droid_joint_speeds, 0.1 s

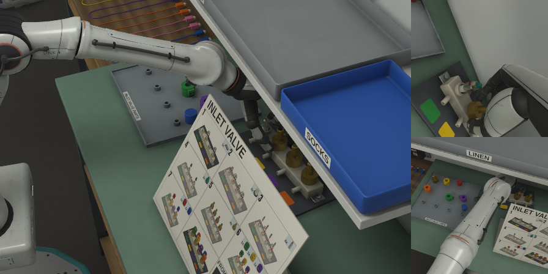R joints 1 24 88 -14 25 -36, 803 -36 63, 23 -41 -88, 90 44 2, 25, tips 21 34 177, 22 100 178, 9 61 104, -14 57 93, -30 56 84. Torso joints 320. Base. Camera 407 -1131 1130, 14 72 -68, 98 -22 -3

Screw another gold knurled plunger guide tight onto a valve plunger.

[0.00, 0.00, 0.00, 0.00, 0.00, 0.00, 0.82, 0.000, 0.000, 0.000, 0.000, 0.000, 0.000, 0.000, 0.000, 0.000, 0.000, 0.000, 0.000, 0.000, 0.000, 0.000, 0.000, 0.000, 0.000, 0.00]
